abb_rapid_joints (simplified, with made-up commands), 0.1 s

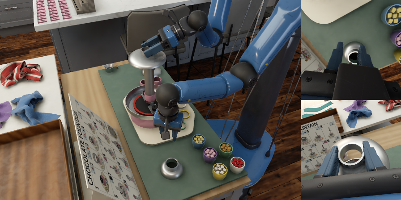R joints -40 13 119 -45 -83 -144, 564 -10 363, 88 -18 -44, -19 -98 0, 49. L joints 7 29 74 6 -110 -134, 580 252 138, -10 -12 -99, -77 63 0, 33. Torso joints 687. Base. Camera 845 814 835, -25 -72 -64, -93 36 -3
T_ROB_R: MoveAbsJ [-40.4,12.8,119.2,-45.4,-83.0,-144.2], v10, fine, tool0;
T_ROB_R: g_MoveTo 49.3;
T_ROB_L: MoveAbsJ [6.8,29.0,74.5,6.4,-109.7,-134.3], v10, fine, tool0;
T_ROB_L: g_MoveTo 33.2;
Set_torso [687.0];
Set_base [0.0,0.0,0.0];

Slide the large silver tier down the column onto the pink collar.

T_ROB_R: MoveAbsJ [-41.5,12.6,118.3,-45.6,-82.2,-143.1], v150, fine, tool0;
T_ROB_R: g_MoveTo 39.4;
Set_base [0.0,-0.1,0.0];
